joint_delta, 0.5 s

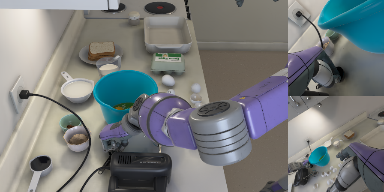R joints 78 63 -26 136 -76 73 -93, 324 -81 1284, -27 78 -57, 96 15 -24, 96, tips 15 -12 123, 21 106 124, 4 106 125, -13 107 122. L joints 113 84 -127 106 -141 48 -109, 423 469 928, -6 11 -99, -92 -38 1, 0, tips 16 -43 122, 17 -54 123, 6 -35 75, -10 -43 56. Torso joints 504. Camera -75 879 1659, 53 -57 -62, -73 -68 0

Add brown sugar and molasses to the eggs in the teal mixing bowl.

R500501501500501500500500t500500500 L532527530522545540430520t499522502i498477502m500495500r500502507
